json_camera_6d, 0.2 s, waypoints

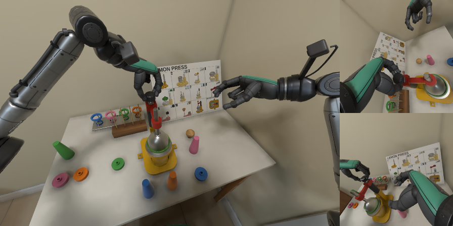R 166 -45 389, -83 48 28, -15 -67 73, 53, tips 15 13 125, 23 80 125, 6 80 125, -10 40 66, -21 39 59. L -67 -61 406, -2 72 70, -71 48 -51, 28, tips 15 -26 124, 24 -69 125, 6 -69 126, -10 -43 56, -22 -42 51. Base. Camera 523, 1 -73 -68
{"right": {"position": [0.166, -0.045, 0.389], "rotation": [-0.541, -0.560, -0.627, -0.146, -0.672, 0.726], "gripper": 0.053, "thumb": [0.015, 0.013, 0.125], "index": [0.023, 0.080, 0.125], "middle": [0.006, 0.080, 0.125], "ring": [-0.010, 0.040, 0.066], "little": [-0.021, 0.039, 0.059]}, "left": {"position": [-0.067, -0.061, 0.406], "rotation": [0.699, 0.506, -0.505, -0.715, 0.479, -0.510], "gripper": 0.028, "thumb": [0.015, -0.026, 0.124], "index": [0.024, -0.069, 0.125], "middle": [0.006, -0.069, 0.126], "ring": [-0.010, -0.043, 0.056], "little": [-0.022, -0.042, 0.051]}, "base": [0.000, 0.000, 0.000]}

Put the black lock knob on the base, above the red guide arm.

{"right": {"position": [0.166, -0.045, 0.389], "rotation": [-0.541, -0.560, -0.627, -0.138, -0.677, 0.723], "gripper": 0.052, "thumb": [0.015, 0.012, 0.125], "index": [0.024, 0.080, 0.125], "middle": [0.006, 0.080, 0.125], "ring": [-0.010, 0.040, 0.066], "little": [-0.021, 0.040, 0.058]}, "left": {"position": [-0.066, -0.053, 0.413], "rotation": [0.699, 0.506, -0.505, -0.715, 0.478, -0.510], "gripper": 0.014, "thumb": [0.016, -0.044, 0.119], "index": [0.023, -0.061, 0.123], "middle": [0.006, -0.059, 0.122], "ring": [-0.010, -0.042, 0.056], "little": [-0.021, -0.041, 0.052]}, "base": [-0.001, 0.000, 0.000]}
